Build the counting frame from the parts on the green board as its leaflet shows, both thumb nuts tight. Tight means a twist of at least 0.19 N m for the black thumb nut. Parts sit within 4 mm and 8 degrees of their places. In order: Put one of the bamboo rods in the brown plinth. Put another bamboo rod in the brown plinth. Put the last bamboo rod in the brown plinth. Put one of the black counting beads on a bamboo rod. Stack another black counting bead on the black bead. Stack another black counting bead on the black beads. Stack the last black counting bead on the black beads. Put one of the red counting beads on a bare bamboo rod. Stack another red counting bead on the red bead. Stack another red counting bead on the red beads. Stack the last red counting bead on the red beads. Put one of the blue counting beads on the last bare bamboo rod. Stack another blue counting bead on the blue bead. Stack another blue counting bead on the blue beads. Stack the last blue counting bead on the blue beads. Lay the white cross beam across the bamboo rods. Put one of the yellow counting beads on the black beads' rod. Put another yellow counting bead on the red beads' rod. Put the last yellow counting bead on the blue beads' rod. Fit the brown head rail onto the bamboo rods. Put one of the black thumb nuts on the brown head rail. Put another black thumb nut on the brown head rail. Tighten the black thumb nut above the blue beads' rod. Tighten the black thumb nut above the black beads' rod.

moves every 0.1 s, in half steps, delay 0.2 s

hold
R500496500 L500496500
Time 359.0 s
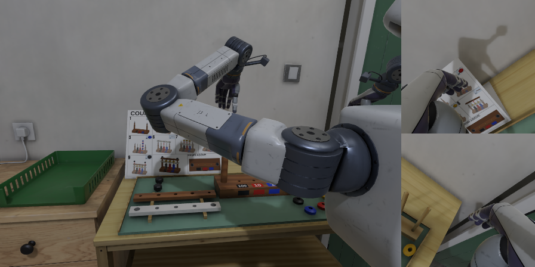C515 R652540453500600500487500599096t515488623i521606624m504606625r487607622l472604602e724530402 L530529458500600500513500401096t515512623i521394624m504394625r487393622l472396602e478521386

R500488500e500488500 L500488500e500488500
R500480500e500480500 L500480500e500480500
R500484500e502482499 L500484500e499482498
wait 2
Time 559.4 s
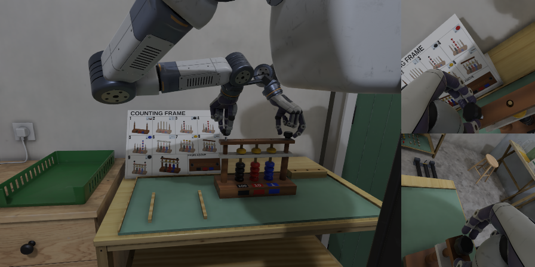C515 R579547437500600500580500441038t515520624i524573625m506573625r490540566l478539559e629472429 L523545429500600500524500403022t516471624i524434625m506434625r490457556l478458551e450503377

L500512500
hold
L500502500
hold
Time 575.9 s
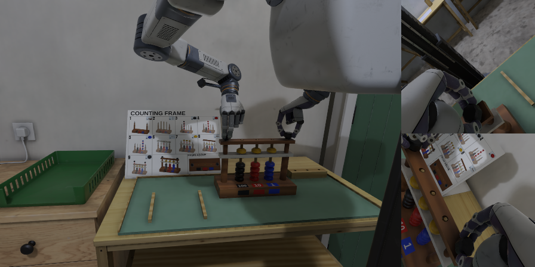C515 R580548437500600500451500587022t514528624i523564625m506565625r490543556l478542551e675494401 L523548429501600500518500598022t516473624i524436625m506436625r490458557l478459552e471476406

R503498501502566499500 L503498501499566503500
Rt501511497i499495498m500495498 Lt499489497i499505498m500505498
Rt500503500i500499500m500499500 L502496499t500498500i500501500m500502500r500501500l500501501
R500496500t500499500i500502500m500502500 Lt501502500i500498500m500499500r500501501
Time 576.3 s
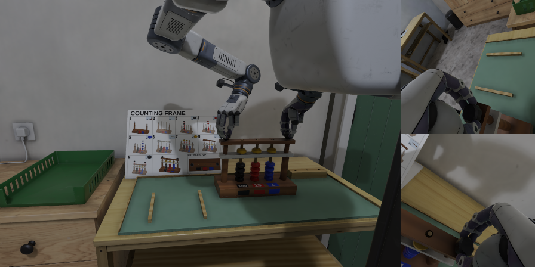C515 R580548437499600501497499600022t514527624i523564625m506565625r490543556l478542551e665503403 L523548430500600500562500579022t515473624i524436625m506436625r490457556l478458551e478471410

R500496500499500498500t500497500i500504500m500504500 Lt501504500i500497500m500497500
Rt500494500i500508500m500507500r500500501l500500501 L500496500t500506500i500492500m500493499r500500501l501500501
Rt501494500r500500503l501498503 L500498500t500506500i500492500m500492500r500500503l500500503
Rt501497500r500499504l501497504 Lt500503500m500495500r500501503l501501503
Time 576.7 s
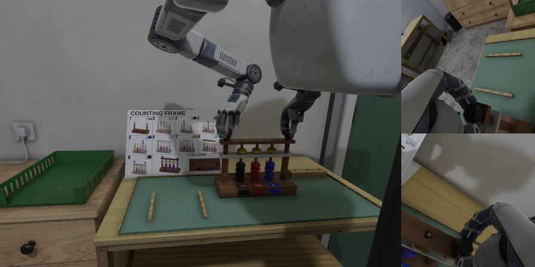C515 R580547437500600501497499600031t514523624i524569625m506569625r490543556l478542551e664503404 L524547429500600500562500578030t515477624i524432626m506432625r490458557l478459552e478471410

Rr500498507l500499504 Li500498500r500503504l500501502
R500502500498468501500l500500502 L500502500500468500500t500499500r500501506l501502503
R500502500497424499500r500501503l500500502 L500502500500424500500l501501503e474514488
R502502499500394500500r500500502 L500502500500394500500l501501503
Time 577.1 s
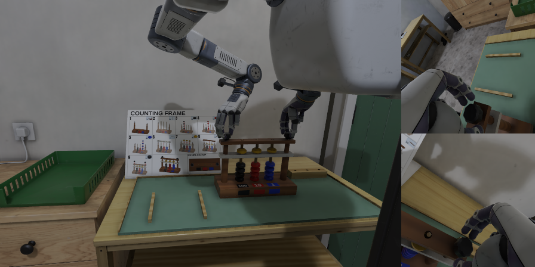C515 R580547437500600500496500600038t515520624i524573626m506573625r490541562l478540556e664503404 L524547429500600500561500579039t515480624i524426626m506427625r490460561l478460555e478471410

R502502499500388500500l500500502e565428482 L500502500500390500500r500500502
R502502499499394503500e545414501 L498502501500396500500l500500502
R500498500499404503500r500500501e521406521 L498500501500406500500
R500498500499412503500l501500501e502396537 L498500501502412499500
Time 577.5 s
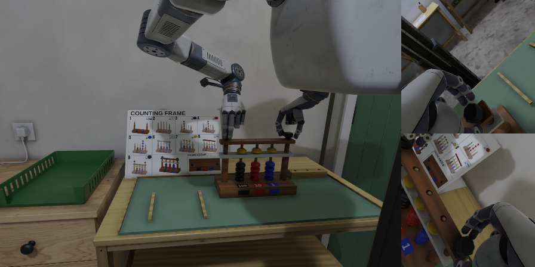C515 R580548436501600500427501568038t515520624i524573626m506573625r490541565l478540558e678488401 L524548429499600500488500599038t515480624i524426626m506427625r490460566l479461559e468475405

R501498502499420503500e483402544 L500500500501420497500
R502498504499428503500l501499501 L499500498499426498500
R502498504499432503500 L498500501500432500500e450496462
R501500502498428501500 L500500500502428499500
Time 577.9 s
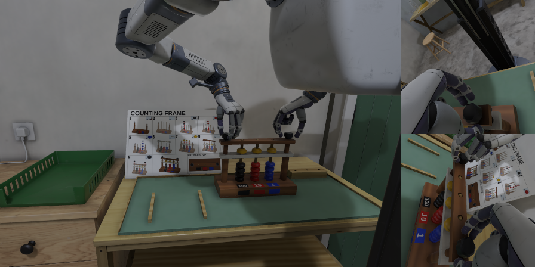C515 R580548437501600500402501518038t515520624i524573626m506573625r490541566l479540559e676471408 L524548430500600499436500577038t515480624i524426626m506427625r490460566l479461559e457476397

R501500502500418500500 L500500500502420499500
R497500499500410500500e453520532 L500500500502412499500e443488446
R497498499499406503500 L497500499500408500500
R498498501498404501500 L497500499502406499500e456466455
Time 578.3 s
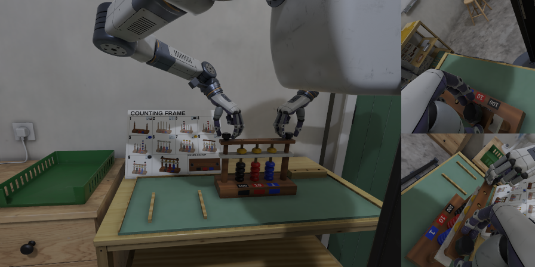C515 R580548437501600500404501472038t515520624i524573626m506573625r490541566l479539559e672473411 L524548430499600500408499540038t515480624i524426626m506427625r490460566l479461559e449475391

R500500500500410500500 L500500500502410499500
R500500500500422500500e437502535 L502498499502422499500e481460478
R502502499500430500500 L503500496499432498500e485480483
R501500502499434498500 L503500496499436498500e482516473
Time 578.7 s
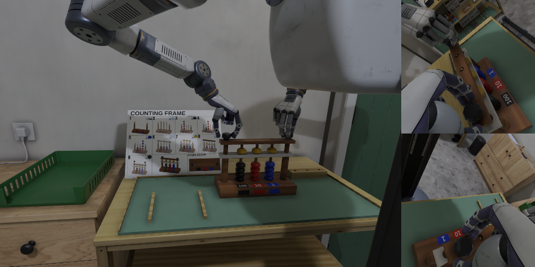C515 R580548437499600500444500417038t515520624i524573626m506573625r490541566l479539559e657476420 L523548430499600500404499472038t515480624i524426626m506427625r490460566l479461559e439468381

R501502502501430497500 L501500497500430500500e484562461
R498500501502426499500 L500500500501424502500e489586459
R497500499500420500500 L497500504503418501500e502596463
R500500500499408498500 L497500504503406501500
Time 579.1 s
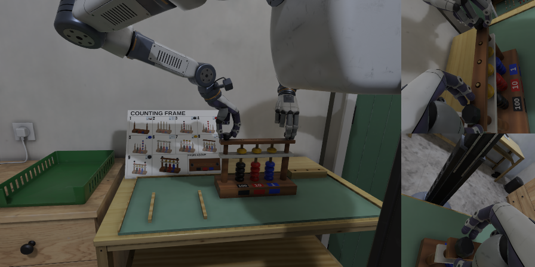C515 R580548437500600500482500402038t515520624i524573626m506573625r490541566l479539559e649476424 L524548429500600499423499437038t515480624i524426626m506427625r490460566l479461559e437472377

R501500502499398498500t500503500i500496500m500496500e429488519 L499500503500396500500t500497500i500504500m500504500
R501500502500390500500t500505500i500494500m500495500 L502498504500388500500t500495500i500506500m500505500
R500500500500390500500i500494500m500495500e446478513 L501500502501388502500i500506500m500505500
R500502500502420499500t500504500i500494500m500495500 L502500499502418504500t500496500i500506500m500505500
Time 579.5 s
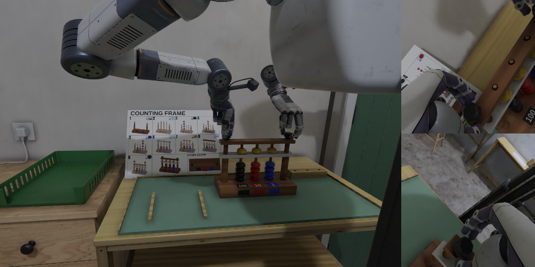C515 R580548437500600500555500416032t515523624i524570626m506570625r490541566l479539559e633473428 L523548430501600499487499401032t515477624i524430626m506430625r490460566l479461559e442492375

R500500500502462499500t500503500i500494500m500495500 L502500499501460502500t500496500i500506500m500505500
R500500500500490500500t500504500i500496500m500495500 Lt500502500i500506500m500505500
R500500500500502500500t500504499i500497499m500498499 L500502500499502503500t500498499i499502499m500502499
R498500501500536500500t501511497i499495498m500496498r500500497l500500498 L500502500499536503500t501490498i499504498m500504498r500500498l500499499
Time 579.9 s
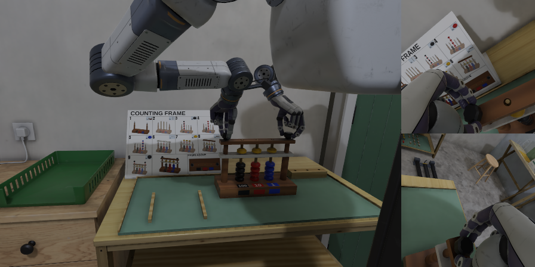C515 R580548437500600500581500441025t515525625i524565626m506565626r490541566l479539559e629471429 L524548430501600500524500403025t515475625i524436626m507434626r490460566l479461559e449499379

R500502500500580500500t501517495i498491497m500493496e530514494 L501504497498580501500t501483496i499507497m499506497r500500497l501500497
R500502500500608500500r500500497l501500497 L499502498500608500500t501482495i499508497m499507497r500500497l501500497
R500500500500614500500t502516496i499490498m499491497r500500497 L499500498499614498500i499508498m500507497r500500497l501499497e445428464
R500500500500604500500l501501498 L499500498499604498500t501484496i498509498r500500497l501500498e462424485
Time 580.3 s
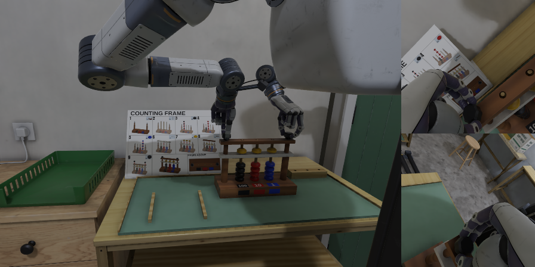C515 R580548437500600500556500417023t514527624i524565625m506565625r490541563l479539557e632472429 L524548430499600499490499401023t516473624i524436625m506435625r490460564l479461558e445496376

R500500500500594500500i499491497r500500497l500500498 L499500498499596498500m500508497r500500497l500500498e479410512
R500500500500584500500t503516496i498491497m500492497l500500498 L501500497499586498500r500500497l500500498e493402532
R500500500501578502500r500501497l500500498 L497500499499578498500e506408539
R500500500501570502500 L498500501499570498500r500499497l500499498
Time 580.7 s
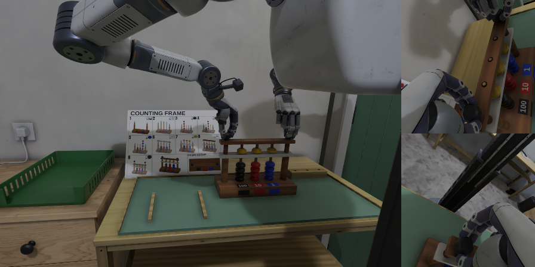C515 R580548437501600500490500401022t514527624i525564626m505564625r490540560l479540555e644475426 L524548429499600499428499430022t515473624i523436625m506435625r490460561l479461555e437481373

R500500500500566500500r500501497l500501498 L498500501500566500500
R500500500500568500500e556496473 L498500501500570500500
R500500500500578500500 L498500501499580498500r500499499l500499499
R500500500501588502500t504517495r500501499l500501499 L498500501499588498500
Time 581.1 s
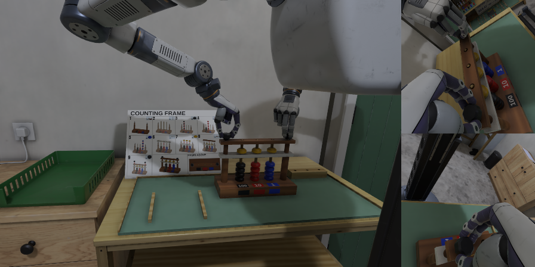C515 R580548437501600500439500421022t514527624i524564625m506564625r490541557l478541552e658476420 L524548429499600500402499478022t516473624i523435626m506435625r490459557l479459552e440469381

R500500500501592502500e565484460 L500500500499594498500e542522546
R502500499500594500500 L500500500500596500500t499485496i499510497r499499499l500499499
R500500500500590500500e541458476 L501500502500590500500
R500500500500578500500 L501500502500580500500
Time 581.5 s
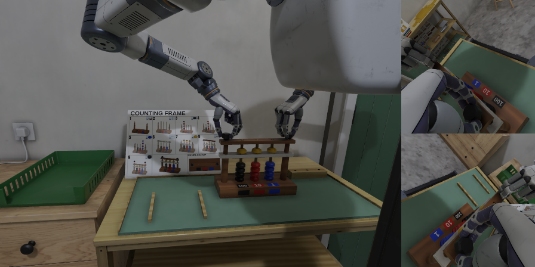C515 R580548437500600500407500464022t514527624i524564625m506564625r490542556l478541551e668475414 L524548429500600500405500532022t516473624i523436626m506435625r490459557l478459551e445473387

R501500497500568500500e522478485 L500500500500570500500
R501500497500566500500e523514478 L500500500500566500500e548496539
R499500498500568500500e525552468 L501500502501568502500
R499500498502574499500e520578464 L501500502501574502500
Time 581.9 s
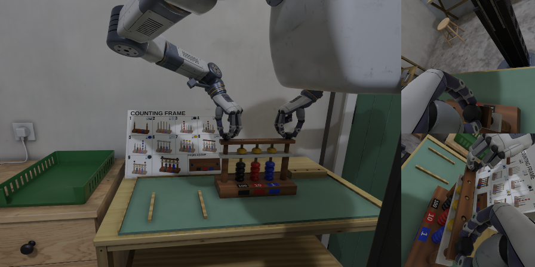C515 R580548437500600500401501517022t514527624i524564625m506564625r490542556l478542551e674468410 L524548429501600500435501576022t515473624i524436625m506435625r490458556l478458551e455475396

R499500498502578499500e511590463 L501500502501578502500
R500500500502590499500e492606466 L500500500500588500500
R500500500502606499500 L500500500500604500500
R501500502502616499500 L500500500500614500500e562486532
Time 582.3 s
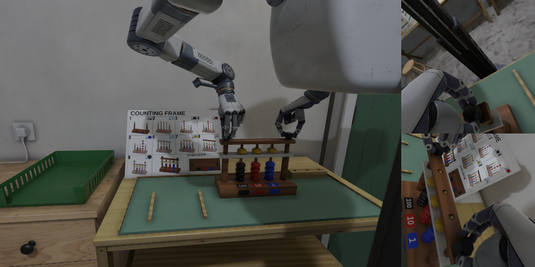C515 R580548437500600499427501569022t514527624i524564625m506564625r490542556l478542551e678486402 L524548429500600500490500599022t515473624i524436625m506435625r490458556l478458551e468473405

R501500502502618499500 L501500502501616502500
R500498500502586499500t505517495r499501500 L500500500501584502500
R500498500501544497500t504515496m500494498 L502500499501542502500t501485496i499508498m500507498r500499500
Rt502507499i499496499m500497499r500501500 L500498500t500493498i499503499m500503499
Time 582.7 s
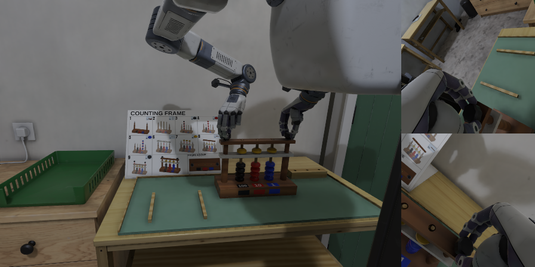C515 R580548437499600500492500600022t515527624i524564625m506564625r490542556l478542551e666501403 L524548430500600499558500582022t515473624i524436625m506435625r490458556l478458551e478471410

R500496500t500499500i500501500m500501500r501499500 Lt500501500i500499500m500499500r500501500
Rt500498500i500503500m500503500 L500498500t500503500i500497500m500498500r500501500
Rt500496500i500504500m500504500 Lt500504500i500496500m500496500
Rt500494500i500509500m500508500r500499502l500499501 Lt500506500i500492500m500493500r500501502l500501501
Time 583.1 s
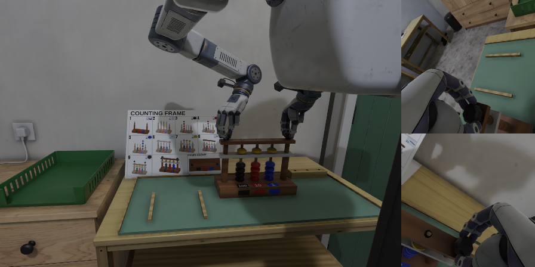C515 R580548437500600500497500600026t515525624i524566626m506566625r491542556l478542551e665503404 L524548430500600500562501579026t515475624i524434626m506433625r490458556l478458551e478470410

Ri500507500r499499504l501498505 Lt500504500r500501506l501503503
Rt500498500l500499504 Lr500501505l501502506
R500502500500488500500r500499506l500499503 L500500500500488500500m500499500l500501504
R500502500498446501500l500500502 L502500499500448500500r500500502l500500502e483504493
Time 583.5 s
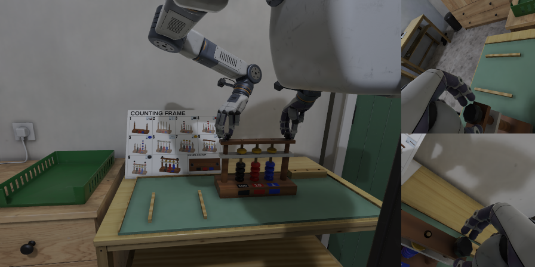C515 R580548437500600500497500600039t515519624i524574626m506573625r490541560l478540555e664503404 L524548430500600500562500579038t515480624i524427626m506427625r490460561l479460554e478470410

R500502500498408501500r500500505 L500502500500408500500r500500502l500500502
R502502499500390500500r500500502l501500502e572428479 L500502500500390500500r500500502
R502502499500388500500r500500502 L500502500500388500500r500500502
R499500498499398503500l500500502e534420506 L498500501500398500500r500500502l501500502e438510463
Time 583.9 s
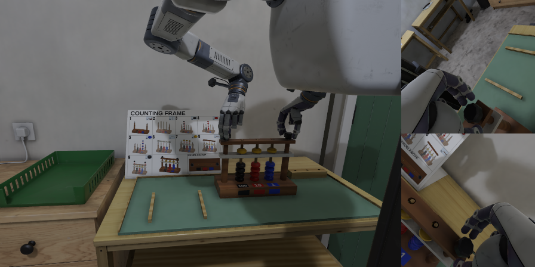C515 R580548437501600499457501590039t515520624i524574626m506574625r490540565l478540556e671497402 L524548430499600500525500597039t515480624i524426626m506426625r490460563l478460557e475472409

R497498499499408503500l500500502e512410525 L497502499499410498500r500500502
R501498502499416503500e495410536 L498500501501418497500
R503498505499424503500 L500500500502422499500
R502500504499428503500 L500500500500426500500
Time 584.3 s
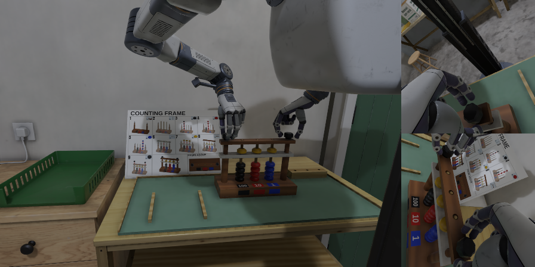C515 R580548436501600500409501542039t515520624i524574626m506574625r490540566l478539559e678482403 L524548429500600499458500591039t515480624i524426626m506426625r490460565l479460559e464474403

R501500502498428501500 L499500498500428500500e446496457
R500498500500420500500e464500531 L499500498502422499500
R498498501501412502500 L500500500502414499500
R497498499499406503500 L497500499502408499500l500501500
